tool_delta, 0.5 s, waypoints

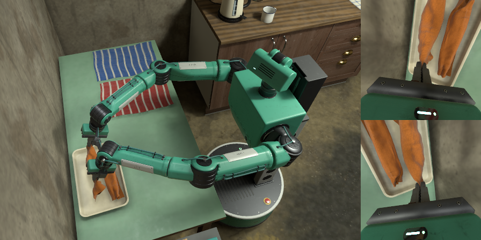R -397 1202 752, -39 91 -15, -87 -42 -28, 3. L -342 1200 579, -42 91 -8, 86 42 28, 3. Base. Camera 2139, 2 80 60, 100 -2 0

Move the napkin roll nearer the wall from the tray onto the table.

R503467485507500500499 L497534484493500500498 B500500500
